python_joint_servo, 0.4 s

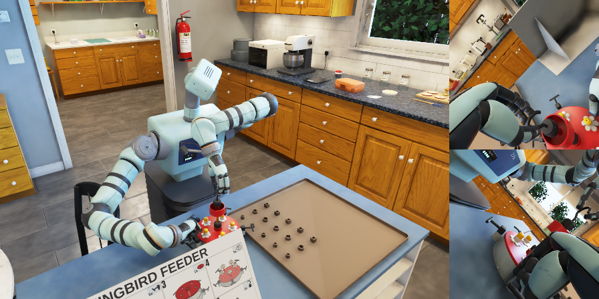R joints 48 61 -20 90 -86 106 73, 480 -225 40, -11 41 -91, -22 88 42, 0, tips 18 37 68, 15 38 104, 5 37 63. L joints 135 23 -83 86 117 -105 128, 485 -131 196, 0 0 -100, -100 -4 0, 14, tips 12 -26 104, 20 -53 106, 6 -53 105. Torso joints 156. Base. Camera 1172 -576 752, -74 50 -45, 57 82 -1
right.servo_j([0.841, 1.063, -0.356, 1.573, -1.502, 1.851, 1.277])
right.gripper.move(0.000)
right.move_thumb(0.018, 0.037, 0.068)
right.move_index(0.015, 0.038, 0.104)
right.move_middle(0.005, 0.037, 0.063)
left.servo_j([2.356, 0.393, -1.447, 1.503, 2.043, -1.828, 2.237])
left.gripper.move(0.014)
left.move_thumb(0.012, -0.026, 0.104)
left.move_index(0.020, -0.053, 0.106)
left.move_middle(0.006, -0.053, 0.105)
torso.move(0.156)
base.move(0.000, 0.000, 0.000)

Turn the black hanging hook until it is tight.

right.servo_j([0.843, 1.065, -0.353, 1.577, -1.501, 1.852, 1.282])
right.move_thumb(0.018, 0.037, 0.067)
right.move_index(0.015, 0.039, 0.104)
left.servo_j([2.244, 0.452, -1.339, 1.577, 1.909, -1.744, 1.973])
left.move_thumb(0.012, -0.026, 0.105)
left.move_middle(0.005, -0.053, 0.106)
torso.move(0.155)
